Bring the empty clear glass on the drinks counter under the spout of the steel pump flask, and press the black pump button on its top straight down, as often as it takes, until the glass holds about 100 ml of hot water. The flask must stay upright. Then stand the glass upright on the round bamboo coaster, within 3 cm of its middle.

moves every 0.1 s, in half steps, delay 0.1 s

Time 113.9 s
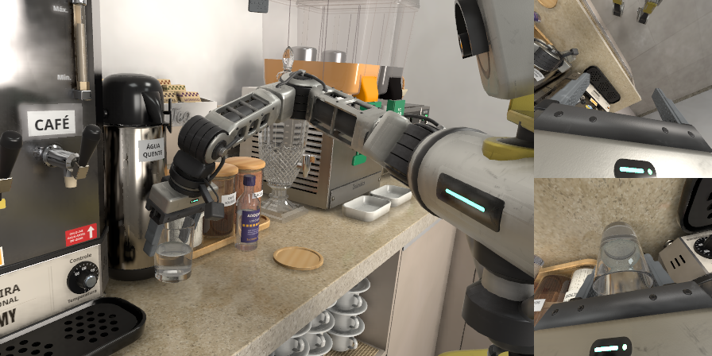C514 R457579433469592523440500420070e514512478 L496485360500600500514500401110e541465316

R520496507500512500500
R531496510500518500500
R539496512500522500500
R550496516500528500500
R553494518500532500500e518498513
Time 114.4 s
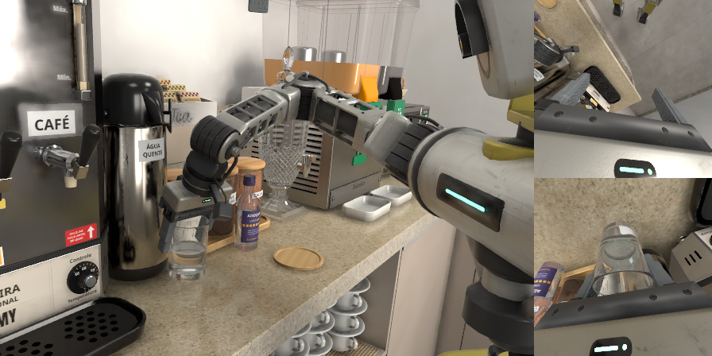C514 R465578436473592527428500430070e516513480 L496485360500600500514500401110e541465316

R554494520500534500500e520500514
R554496520500534500500e520504514
R554498520501534498500e520506517
R551496520501532498500e518506513
R548496520500532500500
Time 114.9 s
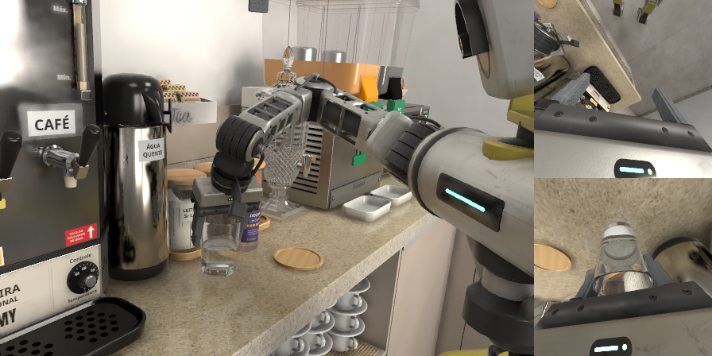C514 R479578441483592535410500456070e521514484 L496485360500600500514500401110e541465316

R547496522500534500500
R550496524500534500500
R556498527500534500500
R558498531500534500500
R560498535500532500500
